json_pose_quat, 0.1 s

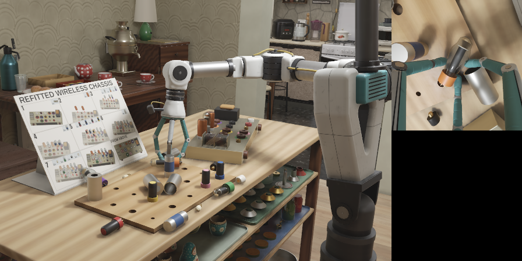R 588 97 32, -4 15 -99, 66 -74 -14, 34, tips 0 -27 199, 18 13 198, -17 13 198. Base. Camera -419 1091 548, 64 -71 -28, -74 -68 3
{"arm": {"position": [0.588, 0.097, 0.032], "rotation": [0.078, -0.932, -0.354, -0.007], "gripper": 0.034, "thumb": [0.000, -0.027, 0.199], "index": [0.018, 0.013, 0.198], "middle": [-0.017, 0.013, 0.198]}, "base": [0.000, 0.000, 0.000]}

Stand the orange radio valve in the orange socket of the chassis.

{"arm": {"position": [0.588, 0.097, 0.047], "gripper": 0.018, "thumb": [0.000, -0.018, 0.197], "index": [0.013, 0.008, 0.197], "middle": [-0.013, 0.008, 0.196]}}
